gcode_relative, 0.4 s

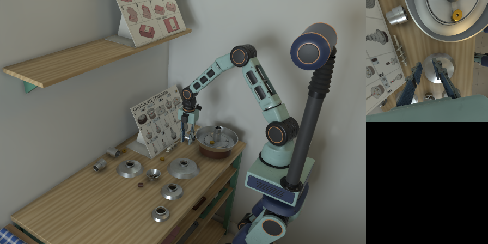R 524 -63 904, 0 0 -100, -100 -6 0, 34. Base. Camera -223 1291 1897, 43 -75 -50, -85 -53 6

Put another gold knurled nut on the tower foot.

G91 G1 X62.5 Y64.3 Z-37.9 A-0.1 B0.0 C7.0 S34.4
